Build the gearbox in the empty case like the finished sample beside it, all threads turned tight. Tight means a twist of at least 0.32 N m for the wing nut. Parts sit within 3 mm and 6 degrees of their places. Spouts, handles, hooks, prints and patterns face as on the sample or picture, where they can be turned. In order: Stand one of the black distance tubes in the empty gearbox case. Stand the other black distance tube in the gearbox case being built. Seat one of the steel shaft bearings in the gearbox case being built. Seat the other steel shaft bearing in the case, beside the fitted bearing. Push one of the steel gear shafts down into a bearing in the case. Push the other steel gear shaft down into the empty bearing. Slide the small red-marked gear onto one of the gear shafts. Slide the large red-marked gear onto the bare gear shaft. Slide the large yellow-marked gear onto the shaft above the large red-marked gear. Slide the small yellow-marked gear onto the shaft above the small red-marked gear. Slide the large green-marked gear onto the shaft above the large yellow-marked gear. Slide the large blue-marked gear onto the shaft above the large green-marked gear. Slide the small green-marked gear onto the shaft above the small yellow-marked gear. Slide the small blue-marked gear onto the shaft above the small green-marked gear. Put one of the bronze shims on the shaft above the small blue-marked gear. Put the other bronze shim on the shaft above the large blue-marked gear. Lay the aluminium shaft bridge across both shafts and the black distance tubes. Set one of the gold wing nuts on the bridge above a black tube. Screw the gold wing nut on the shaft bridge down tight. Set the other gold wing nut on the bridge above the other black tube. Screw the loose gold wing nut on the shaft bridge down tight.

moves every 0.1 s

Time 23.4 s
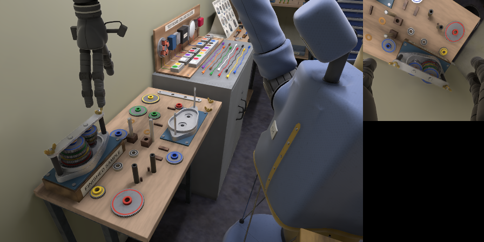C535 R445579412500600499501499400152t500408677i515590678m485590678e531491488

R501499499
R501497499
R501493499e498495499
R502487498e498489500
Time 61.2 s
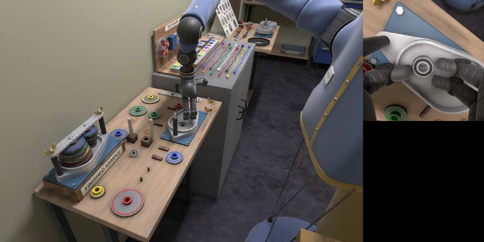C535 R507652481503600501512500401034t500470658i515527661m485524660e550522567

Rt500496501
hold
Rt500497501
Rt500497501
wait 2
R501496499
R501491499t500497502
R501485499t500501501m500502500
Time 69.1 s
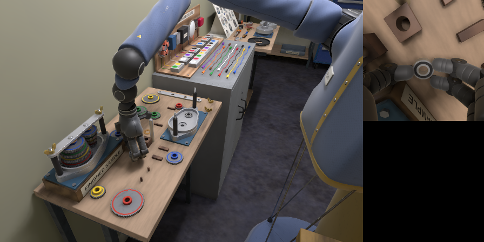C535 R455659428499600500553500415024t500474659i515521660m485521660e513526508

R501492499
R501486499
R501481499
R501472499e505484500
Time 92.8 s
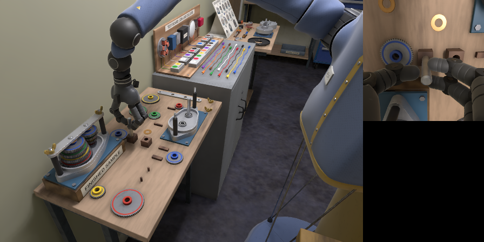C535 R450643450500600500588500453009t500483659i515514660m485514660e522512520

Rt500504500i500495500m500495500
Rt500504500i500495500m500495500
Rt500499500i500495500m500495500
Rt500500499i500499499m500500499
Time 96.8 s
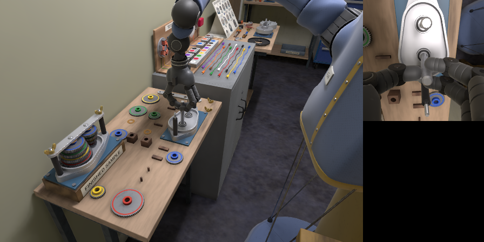C535 R501635466504600498588496453001t500487658i515510660m485509659e547504553

hold
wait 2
R501500499t500501500i500499500m500499500
Rt500495500i500505500m500506500
Rt500488501i500512501m500514501
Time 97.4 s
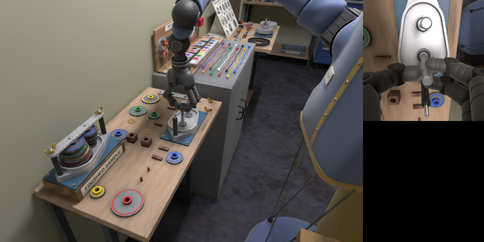C535 R501635466504600498588496453006t500484658i515513660m485512659e546504553

Rt500487501i500514500m500515501
Ri500513500m500513501
Ri500509500m500509500
Ri500503500m500503500
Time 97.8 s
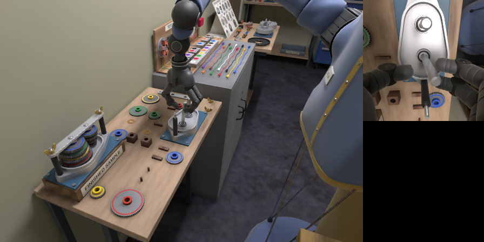C535 R501635466504600498588496453032t500473659i515528660m485528660e546504553

Ri500499500m500499500
R500497499
R500494499
R501488498
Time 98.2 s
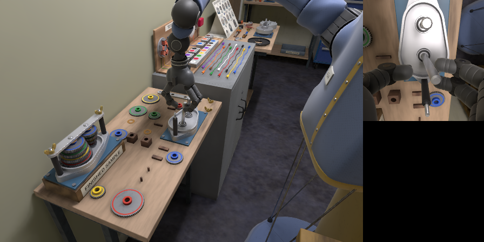C535 R500634466504600498588496453031t500473659i515526660m485526660e547504553

R501482498e507490501
R501477498e509487501
R501475498e509488501
R503477498t500492500i500508500m500509500e508490501
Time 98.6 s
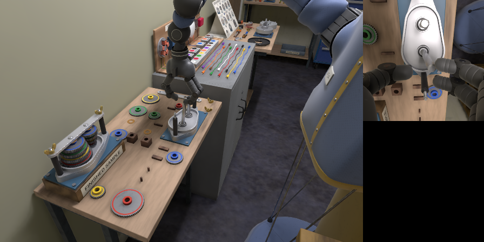C535 R501625466503600498588496453031t500472659i515526660m485526660e550498553

R507482496t500488506i500517512m500517512e507491501
R513484492501500501500t500481516i500518516m500518516
R521486488501500502500t500484516i500512513
R524489486501500502500i500507507m500508507
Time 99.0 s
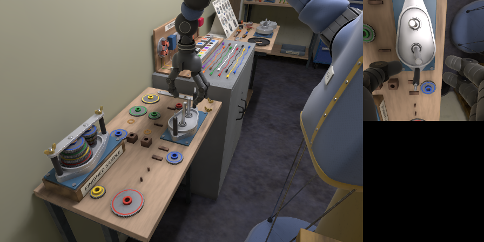C535 R507619463501600499588498453072t500452675i515546676m485546676e553494552

R523493487501500502500t500496503i500504503
R518498490501500501500
R511501493501500500500
R506502496
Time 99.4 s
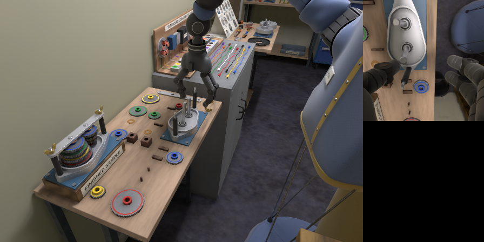C535 R513618459499600500588501453078t500449677i515549678m485550678e553492551

R503501498
hold
hold
hold
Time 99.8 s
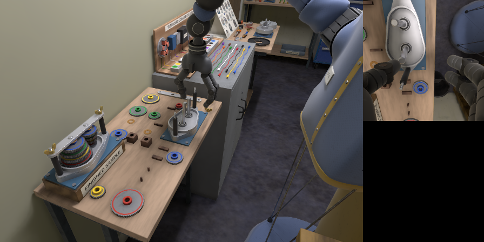C535 R514619459500600500588500453078t500449676i515549678m485550678e553492551

R503501497e501500501
R505503496
R505504497
R503505498
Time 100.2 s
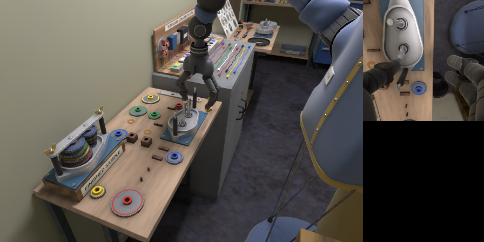C535 R515620459500600500588500453078t500449676i515549678m485550678e552492550

R502506498
R500506499
R497507500
R496510501
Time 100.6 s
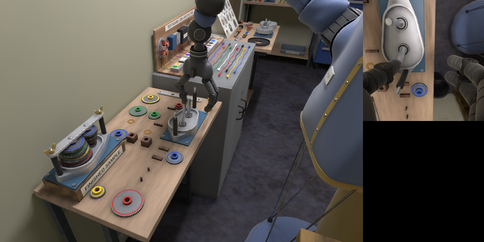C535 R514623459500600500588501453078t500450676i515549678m485550678e551494550

R496513501
R498515501
R500516500t500499501
R501515499e494510502
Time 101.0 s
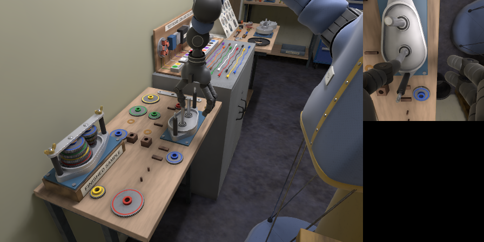C535 R513628459498600501588502453078t500449676i515549678m485550678e548498550

R502514499e495509502
R502515499e495512504
R502515499
hold
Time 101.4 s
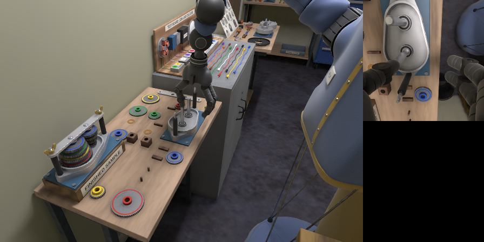C535 R513629459495600503588506453080t500448675i515549678m485550678e548497549

Rt500501502
hold
R503512499t500502503
R503507499
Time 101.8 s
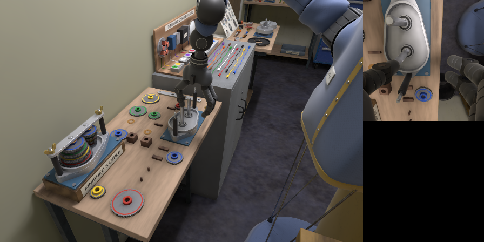C535 R513629459494600503588506453079t500448676i515549678m485550678e547497549

R503501499
R502492499
R502483500497499495500t500502501
R499479507498496497500e516493513
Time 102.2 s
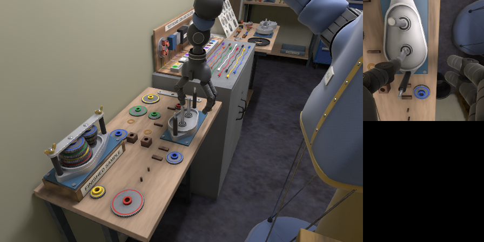C535 R513625460498600500589502454078t500450678i515549678m485550678e550496551

R497479516499493498500t500500499e520492515
R494483526500488499500e522496520
R490486535500484499500t500503497i500496498m500496499e525500524
R488488540500482500500t500509490i500488486m500488487e526501525
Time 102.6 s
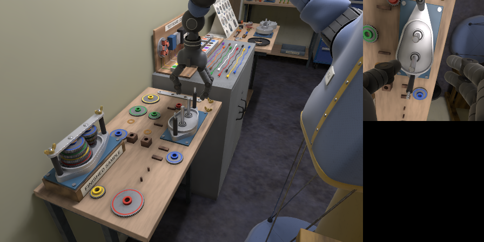C535 R509618473500600499596500472072t500452676i515546676m485547677e560493558

R488491542501481500500t500512485i500486483m500488486e524503523
R488494542501481500500t500511485i500489487m500489486e522504521
R488497542501481500500t500509490i500491494m500490492e521506520
R488501541501481501500i500497498m500497496e519507518
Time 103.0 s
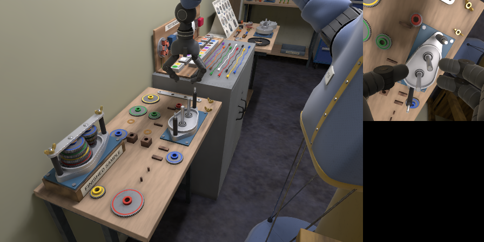C535 R504616491500600499600500500041t500467659i515530660m485531661e570494568

R489506541501481501500t500503499i500496500m500497499
R489513540501482500500t500500504i500498500m500498500
R490521536501484500500t500501505i500493498m500492498
R493531524501488501500t500499500i500499500m500498500
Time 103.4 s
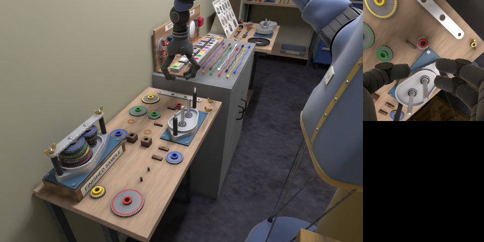C535 R499624508500600499597500525036t500468662i515526659m485526659e575500575

R496538513501493501500t500502497
R499545504t500502497
R500550500
R501547498i500501500e485538508
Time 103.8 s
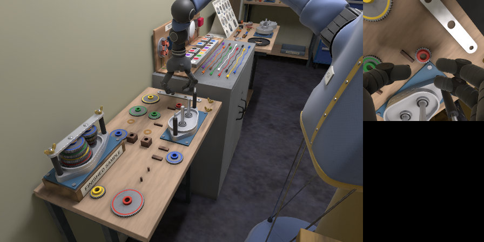C535 R498644510500600500596500529035t500470659i515527660m485528660e570511577

R502538499e489542510
R502525499e495534510
R501515499e497523506
R500505498e499513504
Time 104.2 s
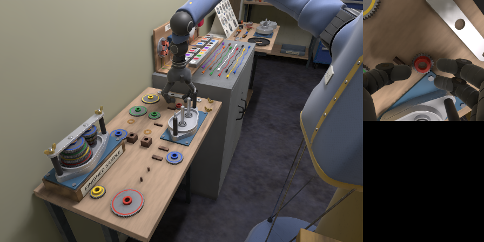C535 R498654510500600500596500529035t500470659i515528660m485528660e567523580

R501501498
hold
hold
R500502499
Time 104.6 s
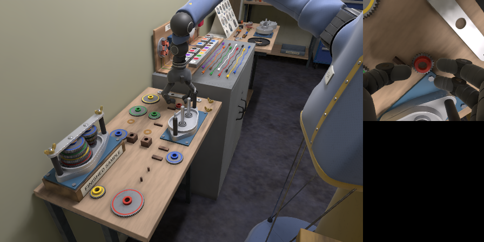C535 R498655510499600500596501529035t500470659i515528660m485528660e567525581

R500506499
R501507499
R501506499t500505500i500496500m500496500
R501505499i500495500m500495500
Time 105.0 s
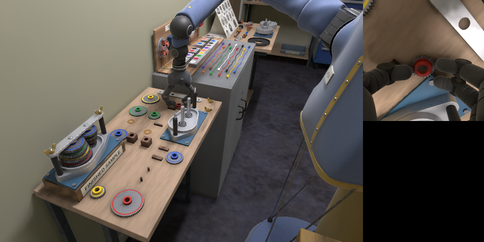C535 R498658510500600500596501529031t500473659i515526660m485526660e566527581

R501503499t500505500i500495500m500495500
Rt500503500i500495500m500495500
Rt500502500i500495500m500495500
Rt500503500i500495500m500495500
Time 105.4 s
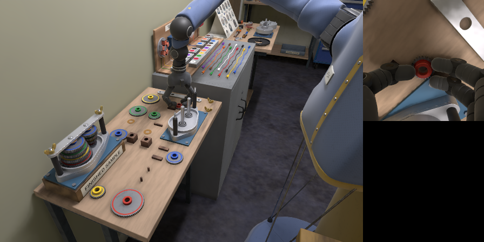C535 R498659510499600500596501529021t500477659i515520660m485520660e565527581

Rt500503500i500495500m500495500
Rt500504500i500495500m500495500
Rt500499500i500495500m500500499
Rt500503498i500498498m500497498
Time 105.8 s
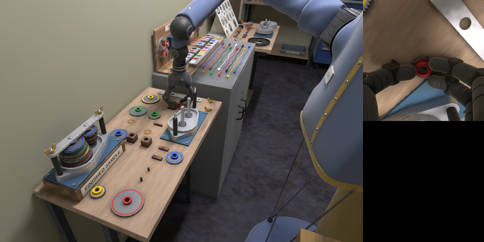C535 R498658510499600500596501529017t500477659i515516661m485517660e566527581

Rt500507496i500495497m500494497
hold
hold
R501497498t500508496i500495497m500494497
R501495498
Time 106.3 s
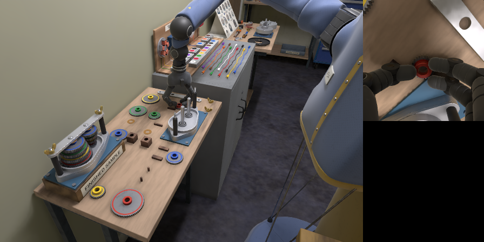C535 R498658510500600500596501529017t500478659i515517660m485518660e566527581

R500492499
R500488499m500493497
R501481499i500494497
R501474499t500509495i500494496
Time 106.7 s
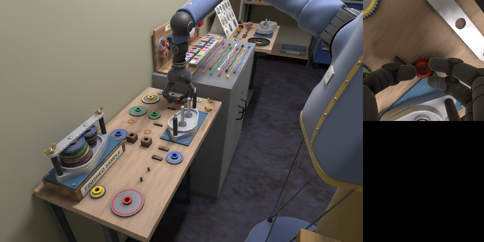C535 R498654510499600500596501529017t500478659i515517660m485518660e567525581

R501463499t500510495i500493496m500492496e509481498
R501455498
R502451494
R504454489500501499500
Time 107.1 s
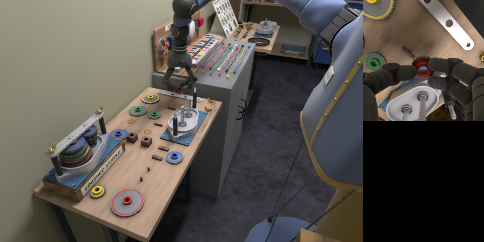C535 R499634509499600500596501529017t500478659i515517660m485518660e572516581

R508460477500504499500e500479491
R513468465500506499500e494481487
R516478455500507500500e488486485
R518489451500508500500e483491484
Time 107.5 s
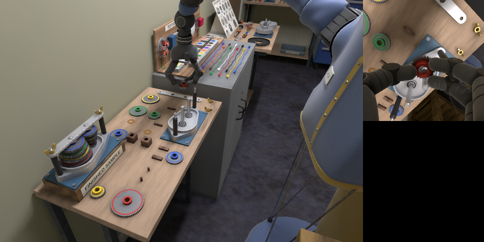C535 R504623494499600500598501520017t500478659i515517660m485518660e570507576

R516498457499508500500e482497485
R513505466499506500500e484502489
R509509479
R505509490499501499500
